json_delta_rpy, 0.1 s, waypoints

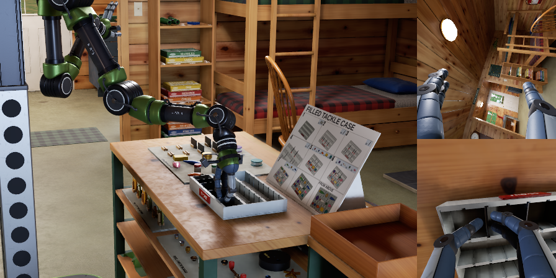R 454 -648 47, -1 11 -99, -2 99 11, 13, tips 0 -15 145, 12 16 146, -12 15 146. L 411 586 479, 64 71 29, 19 22 -96, 126, tips 0 75 145, 12 -74 147, -12 -74 147. Base. Camera -250 -2331 718, 35 90 -26, 93 -36 1

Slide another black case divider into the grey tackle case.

{"right": {"position": {"x": 10.7, "y": 28.0, "z": 20.0}, "grip": 0.20, "thumb": {"thumb_x": 0.0, "thumb_y": -7.2, "thumb_z": -0.1}, "index": {"index_x": 0.0, "index_y": 4.9, "index_z": 0.0}, "middle": {"middle_x": 0.0, "middle_y": 6.5, "middle_z": 0.0}}, "left": {"position": {"x": 0.0, "y": 0.5, "z": -0.2}, "rotation": {"roll": -0.1, "pitch": 0.0, "yaw": 0.0}, "index": {"index_x": 0.0, "index_y": -0.1, "index_z": 0.0}, "middle": {"middle_x": 0.0, "middle_y": -0.1, "middle_z": 0.0}}, "base": {"forward": 0.1, "left": 0.1, "turn_left": 0.0}}
